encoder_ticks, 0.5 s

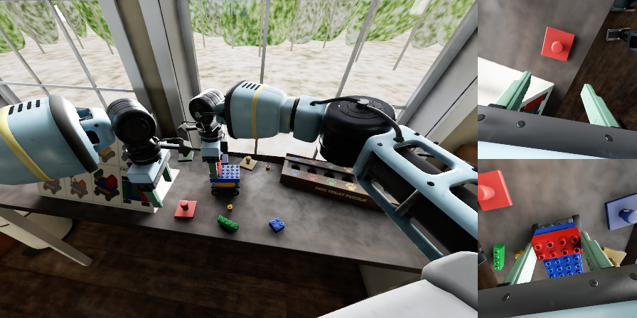R joints 122 8 -98 61 -83 84 -24, 612 -47 891, 0 0 -100, 97 -25 0, 62. L joints 125 25 -97 91 95 -86 -40, 536 105 915, 0 1 -100, -97 26 0, 75. Torso joints 383. Base. Camera 201 -21 1292, 72 -18 -67, -25 -97 0
3431,2141,927,2737,1100,3006,1775,62,3472,2337,940,3081,3134,1074,1593,75,383,0,0,2048

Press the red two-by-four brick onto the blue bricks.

3439,2146,930,2750,1103,3016,1783,53,3474,2338,941,3084,3135,1072,1594,75,382,0,0,2048
